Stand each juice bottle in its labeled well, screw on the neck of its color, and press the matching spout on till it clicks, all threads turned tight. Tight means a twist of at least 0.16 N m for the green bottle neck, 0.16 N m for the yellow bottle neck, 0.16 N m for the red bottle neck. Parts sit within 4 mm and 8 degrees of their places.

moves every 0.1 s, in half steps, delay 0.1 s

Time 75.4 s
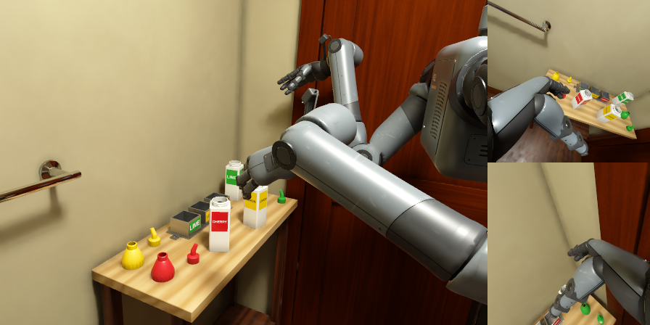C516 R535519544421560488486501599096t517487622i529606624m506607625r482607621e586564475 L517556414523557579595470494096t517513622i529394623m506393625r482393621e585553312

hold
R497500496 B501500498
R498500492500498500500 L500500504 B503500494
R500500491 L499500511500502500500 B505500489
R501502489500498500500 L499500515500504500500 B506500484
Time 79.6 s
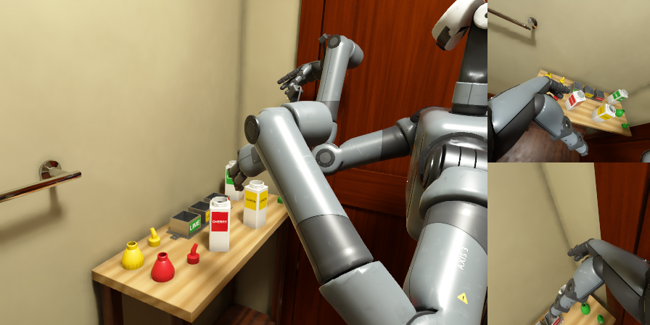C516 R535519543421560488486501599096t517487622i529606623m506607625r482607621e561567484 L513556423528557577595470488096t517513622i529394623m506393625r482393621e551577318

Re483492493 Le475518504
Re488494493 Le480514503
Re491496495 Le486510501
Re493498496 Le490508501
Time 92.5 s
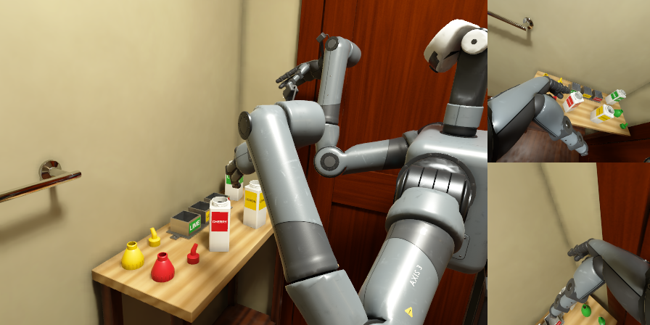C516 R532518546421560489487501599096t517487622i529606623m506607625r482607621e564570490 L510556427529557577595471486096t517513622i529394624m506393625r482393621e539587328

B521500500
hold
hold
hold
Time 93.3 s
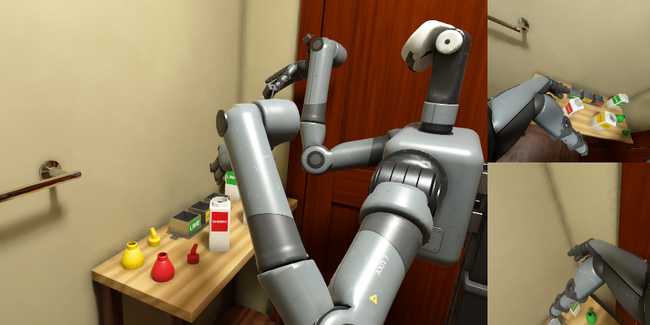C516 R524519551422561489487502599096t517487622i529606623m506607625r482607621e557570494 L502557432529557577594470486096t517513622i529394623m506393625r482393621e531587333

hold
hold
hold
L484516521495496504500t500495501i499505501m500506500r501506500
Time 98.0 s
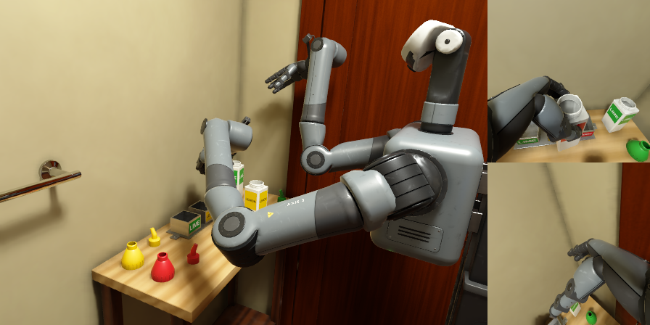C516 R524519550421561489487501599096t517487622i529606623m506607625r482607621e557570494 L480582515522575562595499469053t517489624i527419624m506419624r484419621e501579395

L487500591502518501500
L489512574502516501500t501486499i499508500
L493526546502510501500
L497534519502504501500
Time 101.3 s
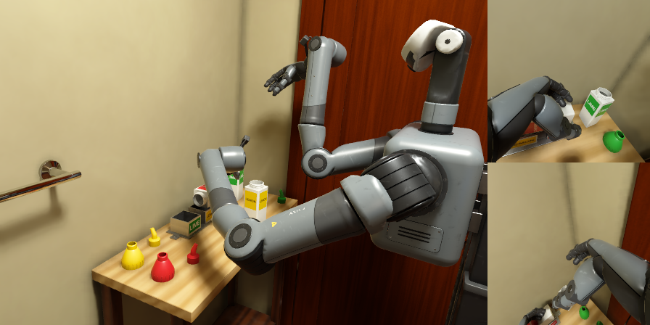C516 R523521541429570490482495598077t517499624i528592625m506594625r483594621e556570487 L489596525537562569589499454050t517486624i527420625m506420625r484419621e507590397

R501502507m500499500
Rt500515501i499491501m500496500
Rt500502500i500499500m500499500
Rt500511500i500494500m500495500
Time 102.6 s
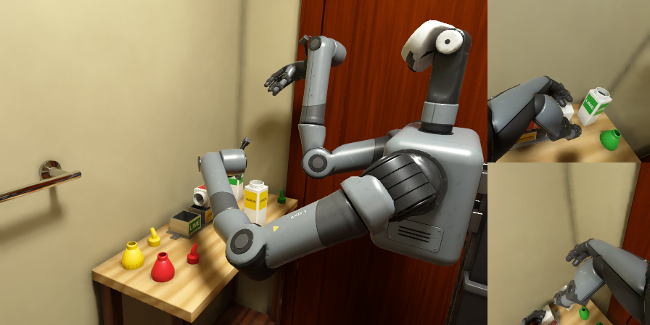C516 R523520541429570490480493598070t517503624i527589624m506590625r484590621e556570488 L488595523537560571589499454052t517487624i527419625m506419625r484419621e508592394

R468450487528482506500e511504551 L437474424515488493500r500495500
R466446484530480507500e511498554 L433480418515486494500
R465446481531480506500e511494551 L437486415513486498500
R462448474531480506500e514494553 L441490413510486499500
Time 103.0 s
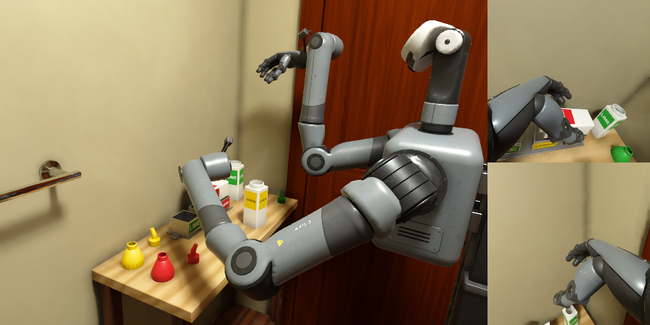C516 R516510539427568495468473591070t517503624i527589624m506590625r484590621e558570498 L474590508533551580593498463069t517496624i527411625m506410625r483409621e509594381

R461450467531480506500e516488554 L444494410509486500500
R459452462529480505500e517484553 L446498407508486502500
R457454458530480503500e515478547 L449500406505486503500
R453458452531478501500e516476545 L452502403504484502500
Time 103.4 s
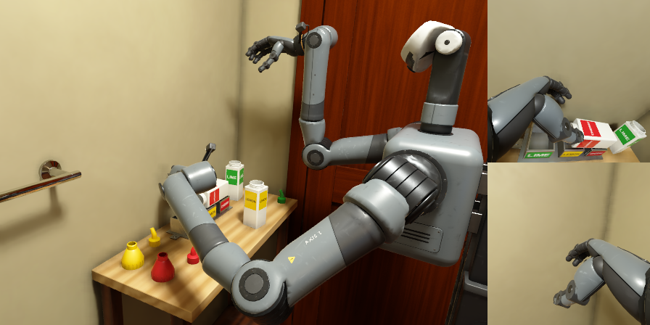C516 R507499533426567500457452576070t517503624i527589624m506590625r484590621e561567510 L461588489524545586596501473069t517496624i527411625m506410625r483409621e512595366

R450464445530478500500e509472530 L458504402504484502500
R447470439528478499500 L461504401503484504500
R444476431529478497500 L463506400502484505500e540500444
R441486424528478495500 L470508397502484505500e543500446
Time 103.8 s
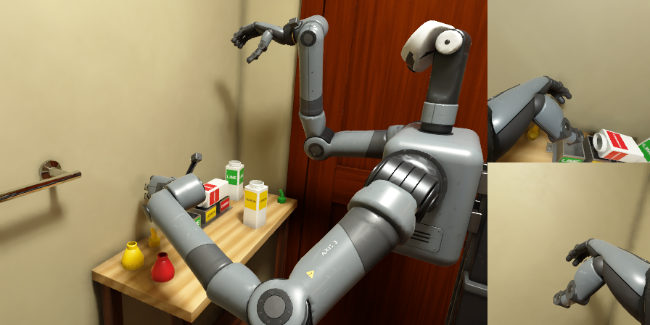C516 R496491522427568504445438556070t517503624i527589624m506590625r484590621e563561516 L451588468512543589599504484070t517496624i527411625m506410625r484409621e519594352

R438496421527478492500 L472510396500484504500e544496444
R437508420526478489500e496470500 L477506396497484505500e543492446
R438520418526478487500e497470501 L481506396497484505500e547492451
R441532424525482484500 L486506397494484506500e551490453
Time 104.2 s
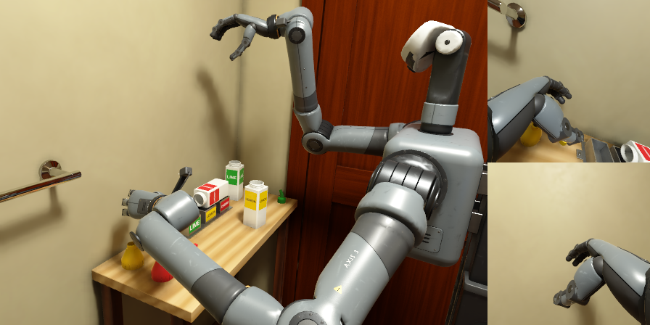C516 R482490505431572507433433532070t517503624i527589624m506590625r484590621e560555513 L443590445500544590600508497070t517496624i527411625m506410625r484409621e528593340

R442542423521484482500e491476484 L491506395494484506500
R443554425519486481500e492476489 L494506394494486506500
R446562432518488480500e491482484 L496506395492486507500
R450572441517492477500e493482487 L501502402492486507500
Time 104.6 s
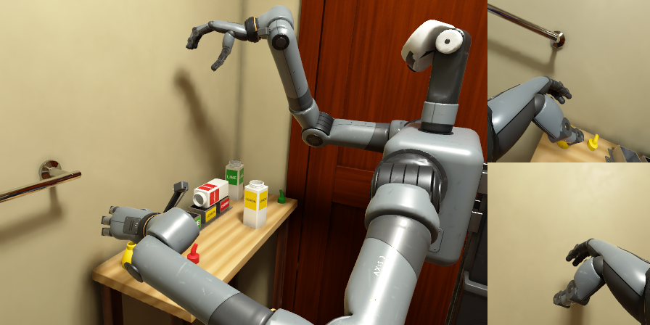C516 R469499488441580512421440512070t517503624i527589624m506590625r484590621e559549510 L440591422487547587599513508070t517496624i527411625m506410625r484409621e540591330

R455578446517494477500e494482485 L504500413493486505500
R460586453518496476500e497482489 L505502432494488503500
R463592459516498475500e497476489 L504500450496492503500
R468594471514502474500e496476486 L501500473
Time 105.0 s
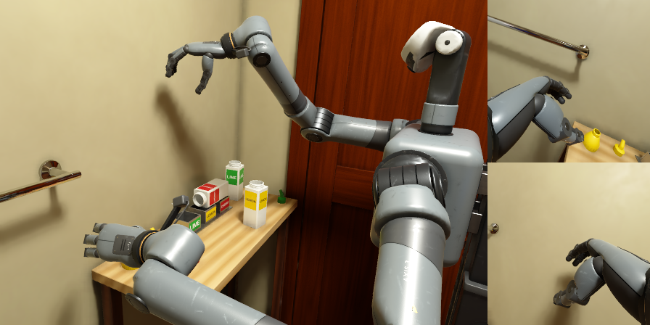C516 R459517476456587520411455500070t517503624i527589624m506590625r484590621e557545507 L440592403476551583597518517070t517496624i527411625m506410625r484409621e550589323

R471600477516504475500e494482481 L499500493499500502500
R477604488516508475500e490492472
R482604495516512475500e488504464
R487602502518514476500
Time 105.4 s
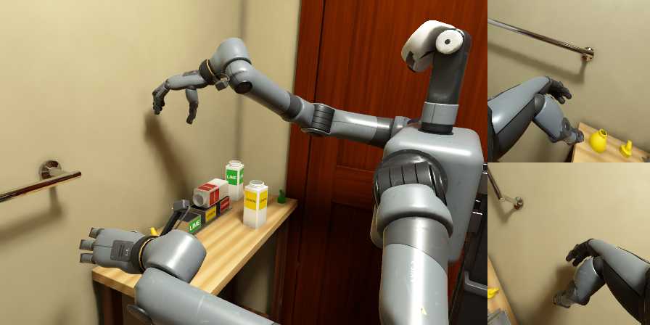C516 R452542472478592534403476501070t517503624i527589624m506590625r484590621e555541500 L440592400475551582597519518070t517496624i527411625m506410625r484409621e552589323

R494602511520516477500
R499598522521518478500
R503590531520520479500
R508580539521524482500
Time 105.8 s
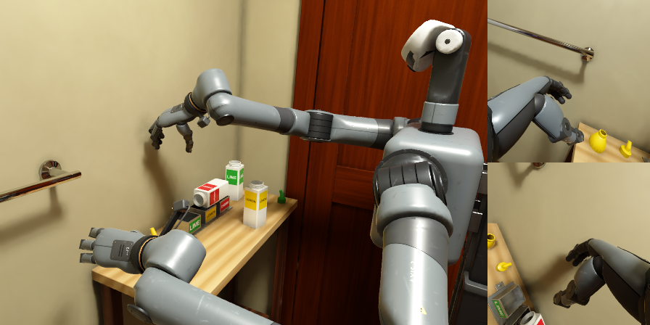C516 R452561475497588546401492509070t517503624i527589624m506590625r484590621e553545494 L440592400475551582597519518070t517496624i527411625m506410625r484409621e552589323

R512572541523524483500
R516560545526524487500e499506477
R519552549525526491500e500498484
R520540554524526493500e499494486
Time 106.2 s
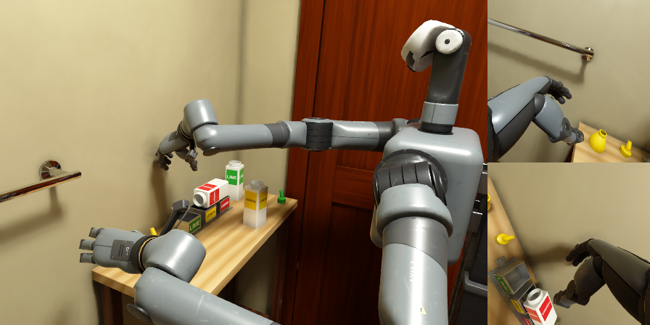C516 R455577484518578560404502526070t517503624i527589624m506590625r484590621e552549487 L440592400475551582597519518070t517496624i527411625m506410625r484409621e552589323

R521538553522524494500e500500487
R521548550515518497500e498502508
R520564543509510500500e503514531
R517564536e501522535
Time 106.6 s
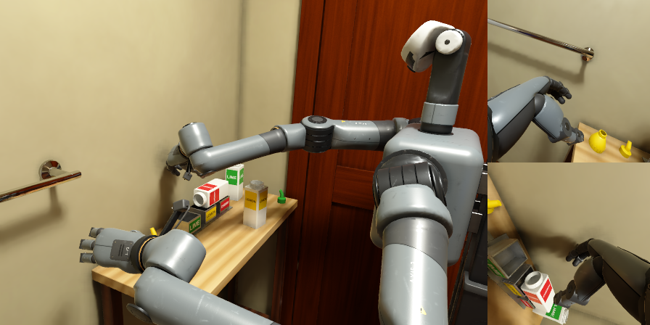C516 R461588496532567567410500544070t517503624i527589624m506590625r484590621e552550488 L440592400475551582597519518070t517496624i527411625m506410625r484409621e552589323

R512550525e504518525 Le501498498
R506528510
R502508501
hold
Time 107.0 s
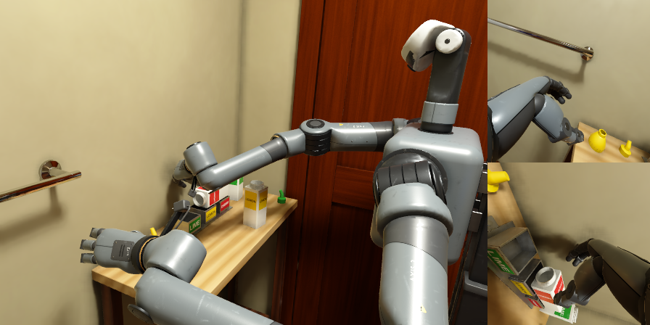C516 R463597501533566567410499544070t517503624i527589624m506590625r484590621e553552492 L440592400475551582597519518070t517496624i527411625m506410625r484409621e552589323

hold
L502500501
hold
R499500502
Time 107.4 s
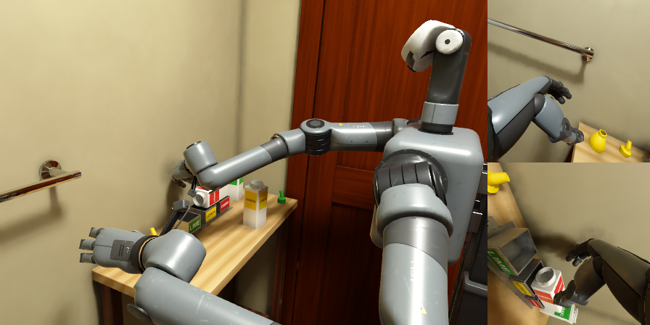C516 R463597501533566567410499544070t517503624i527589624m506590625r484590621e553552492 L440592400475551582597519518070t517496624i527411625m506410625r484409621e552589323

R501500503
hold
hold
hold
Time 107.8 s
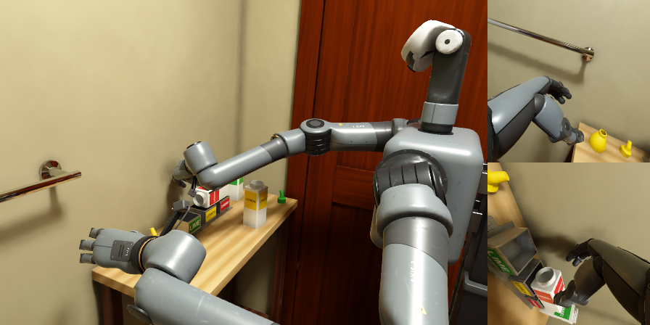C516 R463597501533566567410499544070t517503624i527589624m506590625r484590621e553552492 L440592400475551582597519518070t517496624i527411625m506410625r484409621e552589323

hold
R507520515499504497500
R516542534
R520556543498504499500
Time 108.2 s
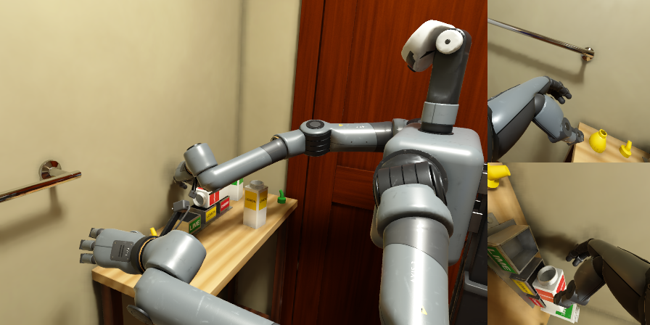C516 R464600503535566567411501546070t517503624i527589624m506590625r484590621e553553493 L440592400475551582597519518070t517496624i527411625m506410625r484409621e552589323

R520558543
R517550536
R512538527
R507520515
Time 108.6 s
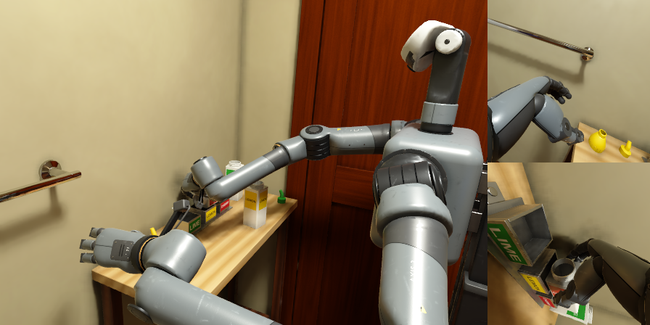C516 R469612512535567566412501547070t517503624i527589624m506590625r484590621e556559502 L440592400475551582597519518070t517496624i527411625m506410625r484409621e552589323

hold
hold
hold
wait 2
R501500498e504520500
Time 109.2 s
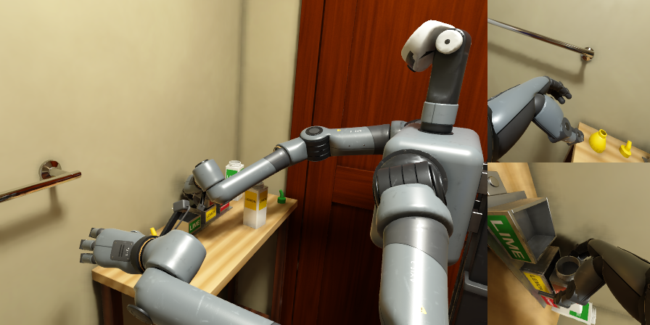C516 R469613513535567566412501547070t517503624i527589624m506590625r484590621e556559502 L440592400475551582597519518070t517496624i527411625m506410625r484409621e552589323

Re507540499
Re510552494
R500500500e511550488
Re510546482
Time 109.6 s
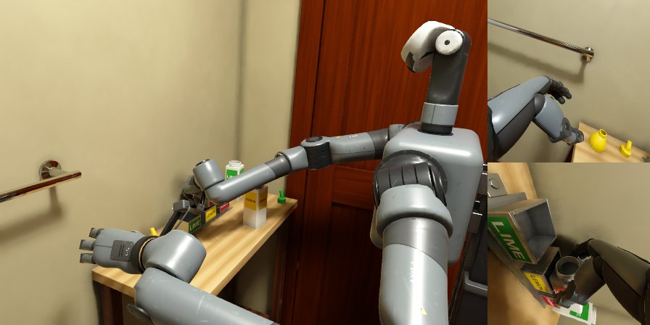C516 R469613512535567565412501547070t517503624i527589624m506590625r484590621e557566502 L440592400475551582597519518070t517496624i527411625m506410625r484409621e552589323

Re509544480
Re509542475
R500500500e509538471
Re507526474
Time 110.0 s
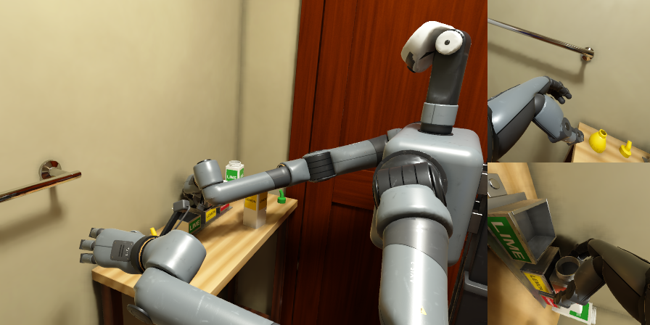C516 R469613513535567565412501547070t517503624i527589624m506590625r484590621e559576497 L440592400475551582597519518070t517496624i527411625m506410625r484409621e552589323

hold
hold
hold
R500498500500498500500t500504500i500495500m500496500r500496500
Rt500509500i499494500m500490500r501491500
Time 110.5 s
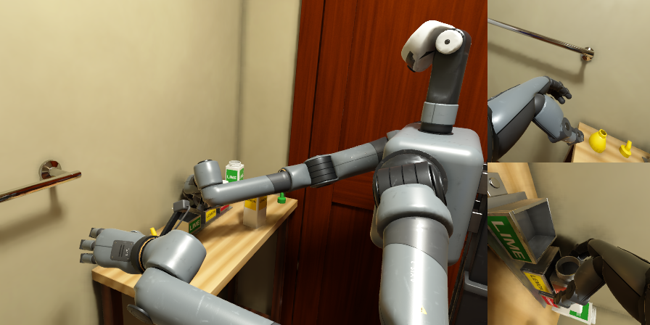C516 R469613513535567566412501547070t517503624i527589624m506590625r484590621e560579494 L440592400475551582597519518070t517496624i527411625m506410625r484409621e552589323

Rt500511500i499494500m500490500r501490500
Rt500504500i499494500m500495500r500495500
Rt500502500i500497500m500499500
Rt500513499i500493500m500497499r500498500
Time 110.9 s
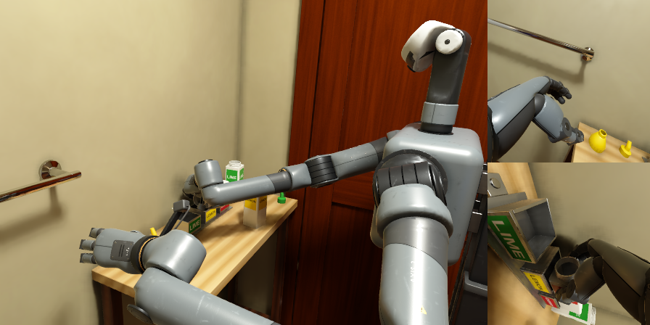C516 R469613513535567566411501546056t517510624i527582624m506582625r484582621e560579495 L440592400475551582597519518070t517496624i527411625m506410625r484409621e552589323

Rt501524497i499489499m500494499r500497500
Rt502527496i499487499m500493499r500496499
R502492501t502527495i499485498m500490498
R500486500
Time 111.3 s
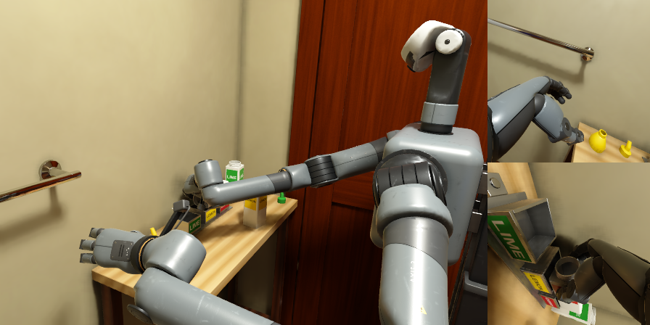C516 R469613513535567566411501546053t517512624i527581625m506582625r484582621e560579495 L440592400475551582597519518070t517496624i527411625m506410625r484409621e552589323

R500478500t502525495r500496500
R500474500t502523496i499486498
R502482501t502522497i499488499m500492499r500497500
R502494501t501520498i499489499
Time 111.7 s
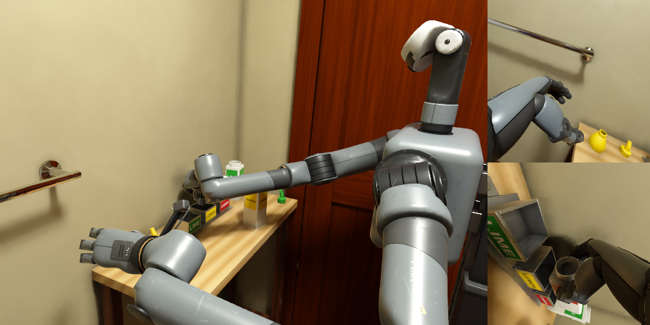C516 R469608513535567566411501546052t517512623i527581624m506581625r484581621e560578495 L440592400475551582597519518070t517496624i527411625m506410625r484409621e552589323

Rt501518498i499490499m500493499
Rt501517498i499491499m500494499
R500498500499500502500t501516498i499492499
R500488500491500504500r500498500
R501476503482500508500
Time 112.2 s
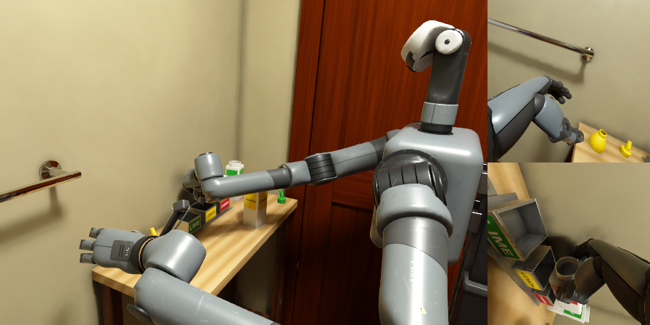C516 R469608513535567566411501546053t517511624i527581625m506581625r484581621e560578496 L440592400475551582597519518070t517496624i527411625m506410625r484409621e552589323

R502468505473500512500t501518498i499491499
R503464506468500517500t501519498
R503462506466500516500i499490499
R504464509466500516500e514502537
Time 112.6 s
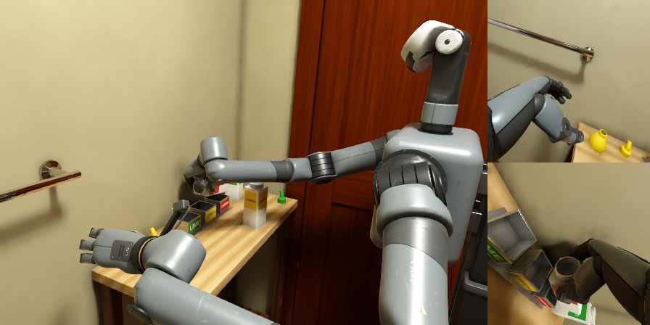C516 R469602513527581552411501546053t517511624i527581624m506581625r484581621e562579502 L440592400475551582597519518070t517496624i527411625m506410625r484409621e552589323

R506466515466500516500e520494552
R510470519466500516500e523492558
R512470525466500516500e526500548
R512472527466500516500
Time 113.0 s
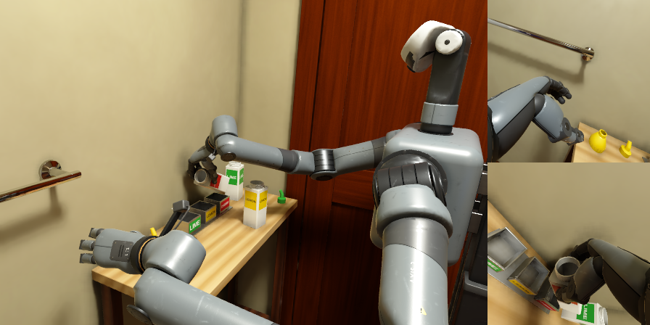C516 R470595515516594530411501545053t517511624i527581624m506581625r484581621e566578512 L440592400475551582597519518070t517496624i527411625m506410625r484409621e552589323

R514474528466500516500
R515478531466500516500
R516480534466500516500
R516482534466500516500
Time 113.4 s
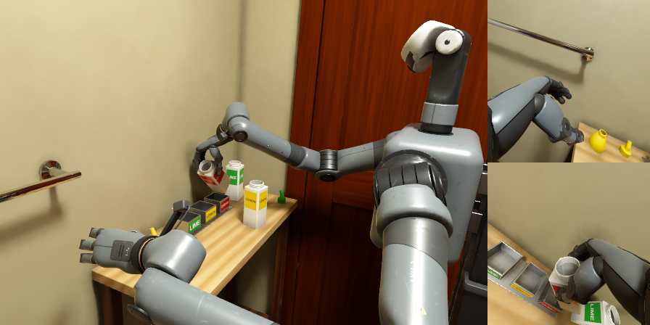C516 R472590520503600505411501545053t517511624i527581624m506581625r484581621e573582519 L440592400475551582597519518070t517496624i527411625m506410625r484409621e552589323

R516484534466498516500
R515486531466498516500
R515490531466500516500
R512492527466500516500
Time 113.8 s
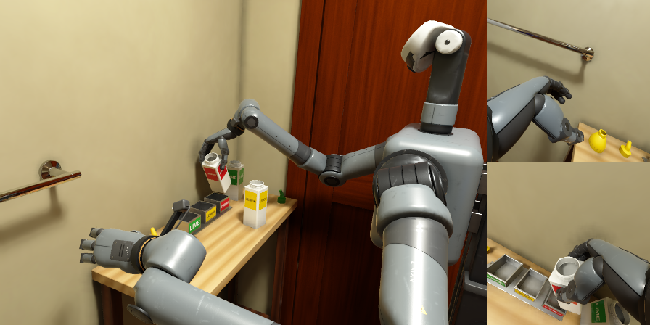C516 R476586527490597479410500544053t517511624i527581624m506581625r484581621e579587522 L440592400475551582597519518070t517496624i527411625m506410625r484409621e552589323

R510494524466500516500
R510498519467500514500
R508500514469500515500
R504502509472500514500
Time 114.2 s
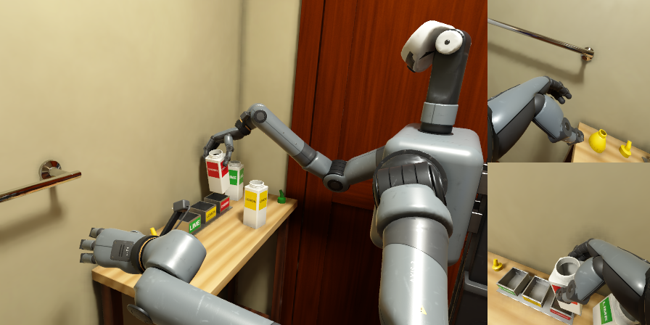C516 R478584531479587456410500544053t517511624i527581624m506581625r484581621e583592522 L440592400475551582597519518070t517496624i527411625m506410625r484409621e552589323

R502504505476500510500
R501504503483500507500
R502502501491500504500
hold
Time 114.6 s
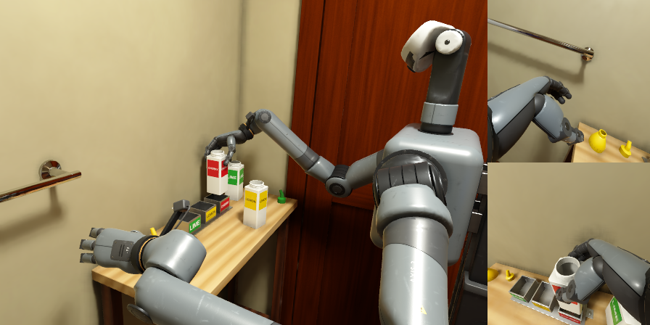C516 R478585532472576441410500544053t517511624i527581624m506581625r484581621e585595520 L440592400475551582597519518070t517496624i527411625m506410625r484409621e552589323

R500498500
hold
hold
R502502501
R501508503
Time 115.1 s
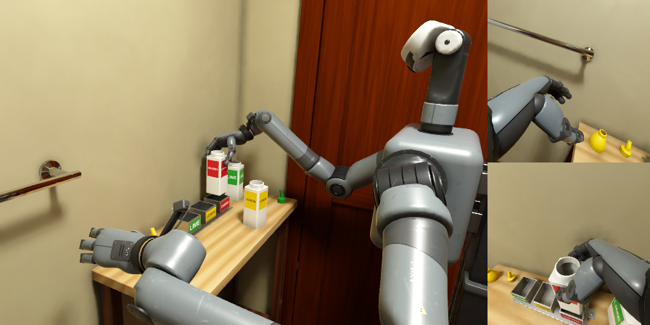C516 R478585532471575440410500544053t517511624i527581624m506581625r484581621e585596520 L440592400475551582597519518070t517496624i527411625m506410625r484409621e552589323

R501526503
R500546500
R500558500
R500556500
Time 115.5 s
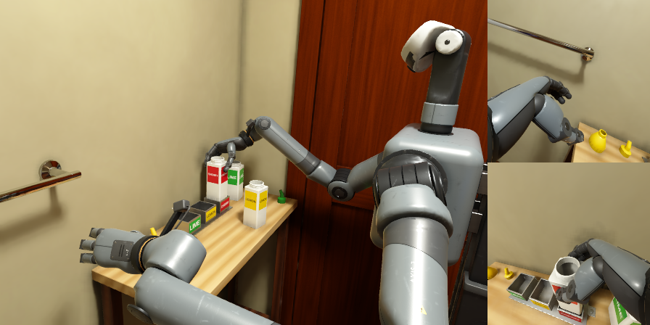C516 R478592532471575441410500544053t517511624i527581624m506581625r484581621e587598519 L440592400475551582597519518070t517496624i527411625m506410625r484409621e552589323

R502548501
R500534500
R501518498
R501504498
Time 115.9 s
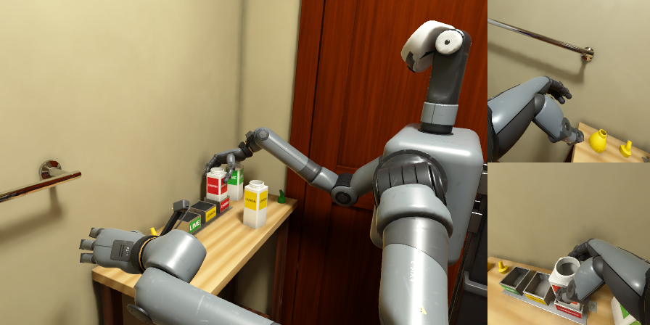C516 R478601532471575440410500544053t517511624i527581624m506581625r484581621e590602517 L440592400475551582597519518070t517496624i527411625m506410625r484409621e552589323

hold
R500500500
Rt501514499i500493500m500495499 L502498501501500498500
Rt500505500i500498500m500498500r500499500 L504496505507500492500
Rt500499500i500501500m500501500r500501500 L507494508512500486500
Rt500499500i500501500r500502500 L510492515518500480500
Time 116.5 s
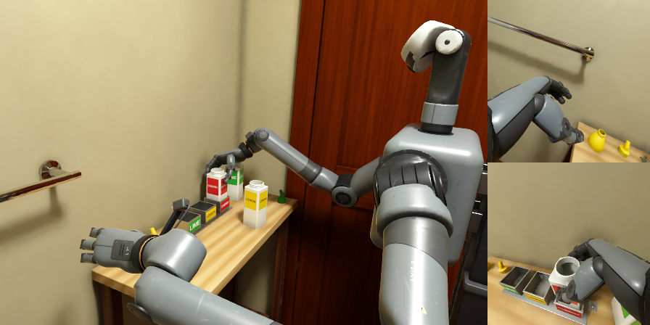C516 R478601532471575441410500544054t517511624i527581625m506581625r484581621e590602517 L441591400476550583597516518070t517496624i527411625m506410625r484409621e552588323

R501496503t500499500i500502500m500502500r500502500 L514490517521500475500
R506474515t500498500i500502500m500503500r500503500 L515492518523500471500
R514448528t500495500i501505500m500506500r499506500 L515492518523500470500
R520426538t500495500i501506500m500506500 L515492518523498471500
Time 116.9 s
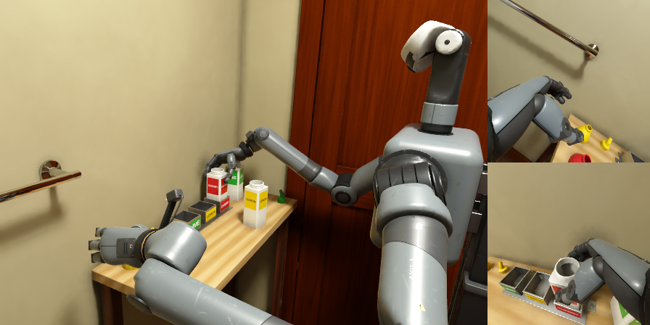C516 R479599534471575440410500544058t517509624i527583625m506583625r484584621e589601518 L444590404485541590598495519070t517496624i527411625m506410625r484409621e551587322

R524412543501498503500t500497500 L515494518523498471500
R530404521505496512500i500502500 L515496518523498470500
R533404493506492522500 L514494517521498470500
R533410465508490527500 L514494517521498470500
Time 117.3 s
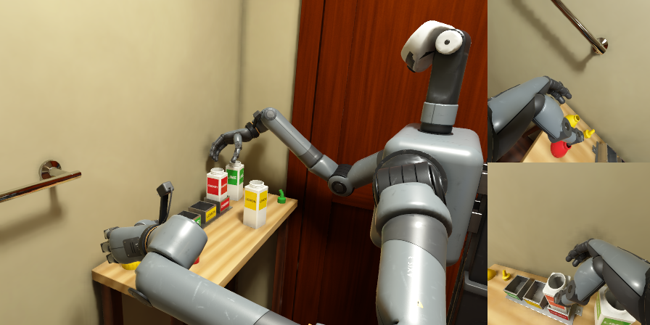C516 R484581540469575441409496542068t517504624i527589625m506589625r484589621e589595524 L447588408491528596593469518070t517496624i527411625m506410625r484409621e550586322

R531414448510486533500 L514496517522498469500
R528418440507482533500 L514496517520496468500
R527418442503480531500 L514496517517496468500
R529416443503480529500 L514498517519496469500
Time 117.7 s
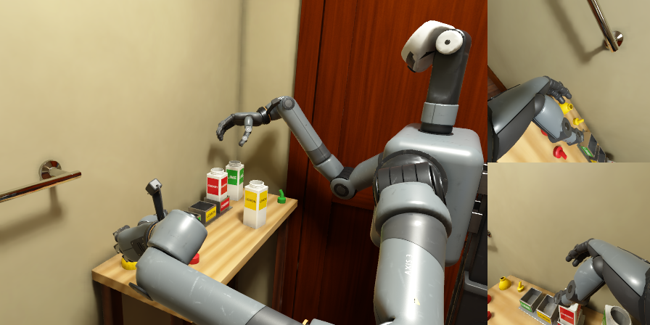C516 R490562530458571443409472532068t517504624i527589625m506589625r484589621e591598523 L450586411494515599583445513070t517496624i527411625m506410625r484409621e548584322

R532414442502480530500 L514496517519496469500
R536414442502478530500 L514496517517496468500
R540418444504478530500 L513496518517496468500
R543420446503480531500 L513496518517494468500
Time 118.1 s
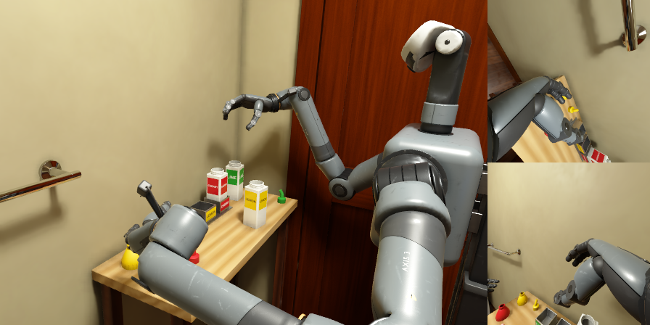C516 R498541516452561437416449515068t517504624i527589625m506589625r484589621e588598521 L454585416493502600564424506070t517496624i527411625m506410625r484409621e546583321

R548422446502480530500 L511496517517494468500
R552422446503478529500 L513496518518494467500
R554426447503478529500 L513496518517494468500
R557428449503480529500e478490486 L513496518515494467500
